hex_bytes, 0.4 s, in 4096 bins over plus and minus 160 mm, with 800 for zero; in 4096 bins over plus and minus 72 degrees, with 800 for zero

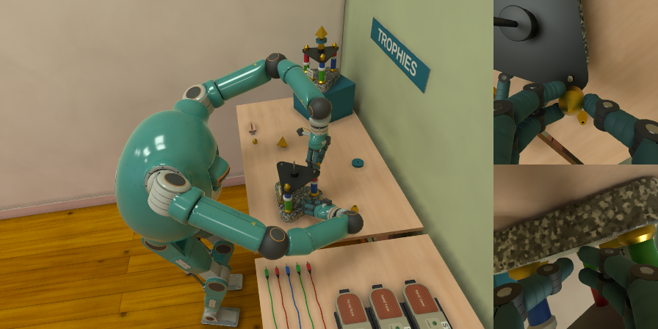R 117 997 868, -50 41 76, -87 -25 -43, 4, tips 0 -11 146, 12 10 147, -12 10 147. L 163 851 930, -1 100 1, 62 0 78, 14, tips 0 14 145, 12 -17 147, -12 -17 146. Base. Camera 1056, -8 66 74, 99 11 0

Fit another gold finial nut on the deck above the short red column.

800800800800800800F808008008008008008008008008008587DB85E800800800FF6800800800800800800800800800800800800
